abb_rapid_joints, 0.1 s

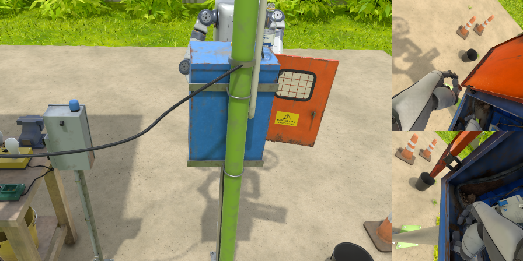R joints 22 23 -53 68 46 -27 -38, 448 -66 1004, 22 -8 -97, 50 87 4, 8, tips 18 31 107, 18 63 108, 6 43 74, -10 40 66, -21 39 60. L joints 50 0 -114 102 28 -115 -91, 307 16 1147, 89 5 -45, 39 -61 69, 0, tips 33 -78 94, 29 -110 121, 6 -40 64, -10 -37 59, -22 -38 55. Torso joints 938. Camera 1777 -324 2029, -82 5 -57, 4 100 3
T_ROB_R: MoveAbsJ [22.4,22.7,-53.2,67.6,45.9,-27.5,-37.5], vmax, fine, tool0;
T_ROB_R: g_MoveTo 7.6;
T_ROB_R: Set_thumb [17.8,30.7,106.6];
T_ROB_R: Set_index [18.2,63.3,107.7];
T_ROB_R: Set_middle [6.3,43.4,74.1];
T_ROB_R: Set_ring [-10.1,39.9,66.1];
T_ROB_R: Set_little [-21.1,39.0,59.6];
T_ROB_L: MoveAbsJ [50.3,0.3,-113.9,101.9,28.3,-114.8,-91.1], vmax, fine, tool0;
T_ROB_L: g_MoveTo 0.0;
T_ROB_L: Set_thumb [32.8,-77.7,94.4];
T_ROB_L: Set_index [28.7,-110.3,121.0];
T_ROB_L: Set_middle [5.8,-39.8,64.1];
T_ROB_L: Set_ring [-10.0,-37.4,58.7];
T_ROB_L: Set_little [-22.2,-37.5,54.6];
Set_torso [937.6];

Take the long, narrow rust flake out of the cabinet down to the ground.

T_ROB_R: MoveAbsJ [22.2,22.7,-53.1,67.3,45.7,-26.6,-37.9], vmax, fine, tool0;
T_ROB_R: g_MoveTo 7.7;
T_ROB_R: Set_thumb [17.8,31.6,106.6];
T_ROB_R: Set_index [18.1,63.2,107.6];
T_ROB_R: Set_middle [6.3,43.7,73.8];
T_ROB_R: Set_ring [-10.0,39.8,66.3];
T_ROB_R: Set_little [-20.7,38.9,59.7];
T_ROB_L: Set_thumb [32.9,-77.8,94.2];
T_ROB_L: Set_index [28.6,-110.3,121.0];
T_ROB_L: Set_ring [-10.0,-37.5,58.6];
T_ROB_L: Set_little [-21.9,-37.1,54.1];
